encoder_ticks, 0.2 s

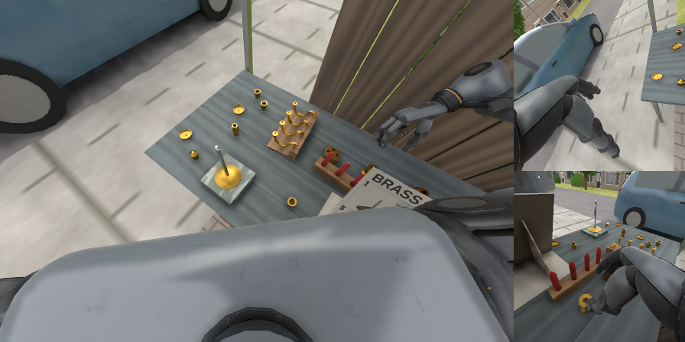R joints 22 100 -59 75 -29 91 89, 346 -469 148, -48 22 -85, 37 93 2, 52, tips 17 12 124, 27 81 125, 6 81 124, -13 40 67. L joints -32 72 75 125 95 -97 13, 346 497 409, 0 0 -100, -100 0 0, 96, tips 17 13 122, 29 -106 123, 6 -107 125, -18 -107 121. Torso joints 597. Base. Head -8 65. Camera 110 -9 590, 42 -6 -90, -13 -99 0
2300,3190,1380,2900,1717,3086,3060,52,17,12,124,27,81,125,6,81,124,-13,40,67,1680,2865,2903,3470,3133,946,2194,96,17,13,122,29,-106,123,6,-107,125,-18,-107,121,597,0,0,2048,1960,2785

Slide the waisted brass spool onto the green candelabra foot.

2333,3089,1368,2829,1605,3109,3017,52,17,12,124,27,81,125,6,81,125,-13,40,67,1679,2865,2904,3470,3132,945,2193,96,17,13,122,29,-106,123,6,-107,125,-18,-107,121,597,0,0,2048,1960,2785
